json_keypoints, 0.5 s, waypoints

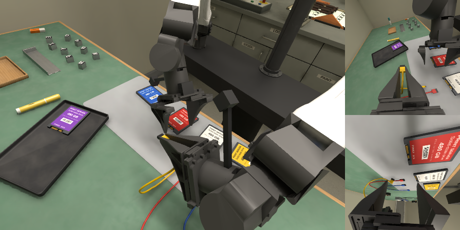R 451 6 61, 15 59 -80, -97 24 0, 75. L 566 85 163, 12 -89 -45, -99 -6 -14, 13. Camera 750 266 477, -52 -50 -69, -75 65 10
{"right": {"points": [433.2, -64.5, 156.1, 497.3, -5.7, 60.8, 405.2, 17.4, 60.4]}, "left": {"points": [551.8, 191.5, 217.2, 549.4, 84.2, 161.0, 582.0, 86.0, 165.8]}}

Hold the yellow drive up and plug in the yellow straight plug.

{"right": {"points": [364.3, 51.4, 148.1, 399.8, 133.9, 55.4, 306.1, 118.3, 54.3]}, "left": {"points": [551.8, 191.4, 217.1, 554.3, 84.4, 161.7, 577.0, 85.7, 165.0]}}
